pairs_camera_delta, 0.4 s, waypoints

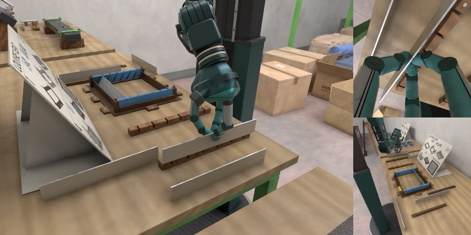R 80 34 614, 1 88 48, -52 -40 75, 0, tips 0 -10 152, 6 3 150, -5 3 151. Base. Camera 399, 1 -88 -47

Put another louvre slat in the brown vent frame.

position x=-105 y=-57 z=+84 rotation rx=-5.7 ry=+15.9 rz=+7.1 grip=+29 thumb thumb_x=+0 thumb_y=+26 thumb_z=-17 index index_x=-27 index_y=-15 index_z=-24 middle middle_x=+29 middle_y=-17 middle_z=-26 | base forward=+0 left=+0 turn_left=+0.0
